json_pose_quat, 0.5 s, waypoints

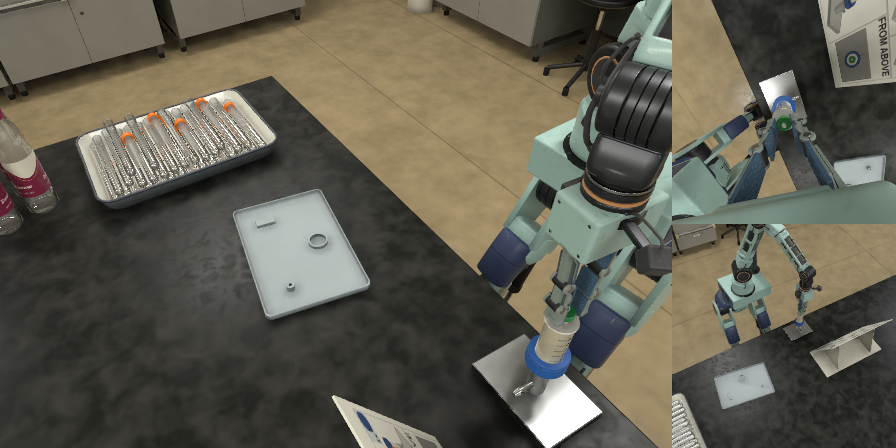R 373 198 222, 0 0 -100, 99 -13 0, 24. Base. Camera 812 403 763, -35 -63 -69, -85 53 -5
{"arm": {"position": [0.373, 0.198, 0.222], "rotation": [0.002, -0.752, -0.659, -0.001], "gripper": 0.024}, "base": [0.000, 0.000, 0.000]}

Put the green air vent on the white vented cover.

{"arm": {"gripper": 0.039}}
